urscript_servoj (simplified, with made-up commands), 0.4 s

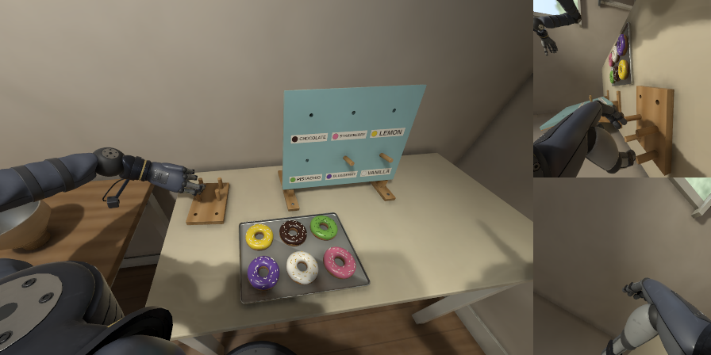R joints 49 68 -4 137 19 -102 138, 473 -428 472, 100 2 -1, 2 -100 -3, 96, tips 15 -12 123, 21 106 124, 4 106 125, -13 107 122, -28 104 102. L joints 77 104 -92 108 146 -44 -137, 436 435 98, 72 -4 -70, 6 100 0, 45, tips 15 -17 124, 24 -77 125, 7 -77 125, -10 -40 66, -22 -39 59. Torso joints 596. Head 24 42. Camera 126 34 534, 68 30 -67, 41 -91 0
right: servoj([0.8606, 1.1782, -0.0689, 2.3905, 0.3361, -1.7854, 2.4081])
right: rq_move(0)
right: set_thumb([0.015, -0.012, 0.123])
right: set_index([0.021, 0.106, 0.124])
right: set_middle([0.004, 0.106, 0.125])
right: set_ring([-0.013, 0.107, 0.122])
right: set_little([-0.028, 0.104, 0.102])
left: servoj([1.3376, 1.8068, -1.6134, 1.8843, 2.5404, -0.7725, -2.3916])
left: rq_move(134)
left: set_thumb([0.015, -0.017, 0.124])
left: set_index([0.024, -0.077, 0.125])
left: set_middle([0.007, -0.077, 0.125])
left: set_ring([-0.010, -0.040, 0.066])
left: set_little([-0.022, -0.039, 0.059])
set_torso([0.596])
set_head([0.4186, 0.7347])

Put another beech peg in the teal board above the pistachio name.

right: servoj([0.8614, 1.1776, -0.0700, 2.3902, 0.3355, -1.7857, 2.4080])
left: servoj([1.3292, 1.7892, -1.6733, 1.8750, 2.5766, -0.7297, -2.4650])
left: rq_move(161)
left: set_thumb([0.015, -0.022, 0.124])
left: set_index([0.024, -0.072, 0.125])
left: set_middle([0.007, -0.072, 0.125])
left: set_ring([-0.010, -0.040, 0.065])
left: set_little([-0.021, -0.039, 0.059])
set_head([0.4157, 0.7353])
